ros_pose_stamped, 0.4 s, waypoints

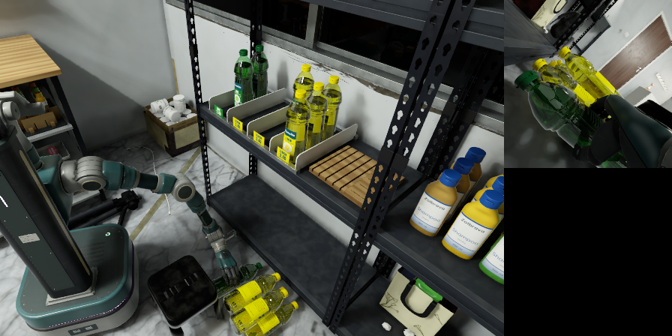R -118 -615 45, -49 1 -87, -84 -27 47, 64, tips 17 9 125, 20 87 125, 4 88 125, -13 89 121, -27 88 110. Base. Camera -890 -469 1360, 74 -22 -64, -27 -96 1
pose: {position: {x: -0.1181, y: -0.6154, z: 0.0445}, orientation: {x: 0.769, y: -0.586, z: -0.204, w: 0.151}}
gripper: {position: 0.0639}
thumb: {thumb_x: 0.0166, thumb_y: 0.0088, thumb_z: 0.1248}
index: {index_x: 0.0205, index_y: 0.0874, index_z: 0.1253}
middle: {middle_x: 0.0040, middle_y: 0.0881, middle_z: 0.1252}
ring: {ring_x: -0.0126, ring_y: 0.0890, ring_z: 0.1213}
little: {little_x: -0.0273, little_y: 0.0876, little_z: 0.1097}
base: {forward: 0.0000, left: 0.0000, turn_left: 0.000}

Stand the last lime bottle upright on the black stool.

pose: {position: {x: -0.1108, y: -0.6373, z: 0.1272}, orientation: {x: 0.771, y: -0.583, z: -0.206, w: 0.153}}
gripper: {position: 0.0499}
thumb: {thumb_x: 0.0176, thumb_y: 0.0474, thumb_z: 0.1157}
index: {index_x: 0.0199, index_y: 0.0683, index_z: 0.1236}
middle: {middle_x: 0.0046, middle_y: 0.0753, middle_z: 0.1233}
ring: {ring_x: -0.0124, ring_y: 0.0851, ring_z: 0.1213}
little: {little_x: -0.0275, little_y: 0.0886, little_z: 0.1097}
base: {forward: -0.0005, left: 0.0002, turn_left: 0.000}
